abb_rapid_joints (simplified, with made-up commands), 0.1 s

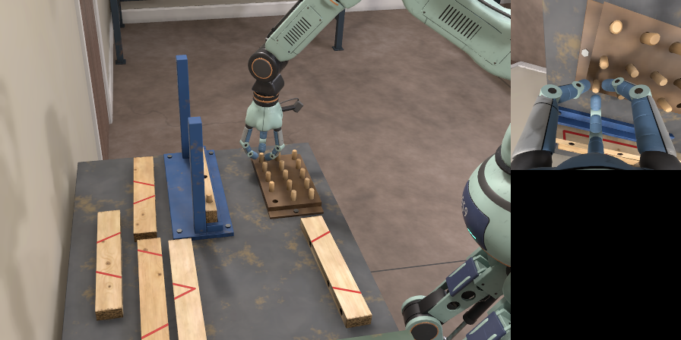R joints 24 47 88 1 34 -109, 502 -253 46, 4 -7 -100, 10 99 -7, 21, tips 0 -18 146, 16 10 146, -16 9 146. Torso joints 270. Base. Camera 548 1065 876, -2 -83 -56, -100 2 1
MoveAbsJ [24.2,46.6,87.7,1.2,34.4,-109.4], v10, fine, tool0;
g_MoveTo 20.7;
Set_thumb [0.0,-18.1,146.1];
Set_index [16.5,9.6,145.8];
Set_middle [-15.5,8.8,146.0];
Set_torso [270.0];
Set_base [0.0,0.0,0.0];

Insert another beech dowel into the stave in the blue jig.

MoveAbsJ [24.2,47.2,87.6,1.2,33.8,-109.4], v60, fine, tool0;
g_MoveTo 13.1;
Set_thumb [0.0,-13.6,146.6];
Set_index [13.3,8.1,146.4];
Set_middle [-12.4,7.3,146.6];
